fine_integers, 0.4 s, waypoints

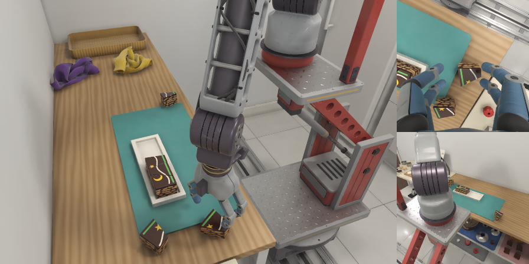R 566 348 80, -8 -12 -99, -43 90 -7, 70, tips 18 -43 147, 18 43 147, -18 43 147, -18 -43 147. Base. Camera 758 756 651, -27 -74 -62, -94 34 0
56601,34780,7976,6584,-29595,1511,7036,1842,-4320,14696,1842,4316,14683,-1842,4257,14707,-1842,-4314,14698,0,0,0

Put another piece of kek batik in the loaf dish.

56055,35932,7644,8126,-29093,1393,6996,1842,-4304,14696,1842,4280,14682,-1842,4221,14709,-1842,-4349,14699,0,-19,0
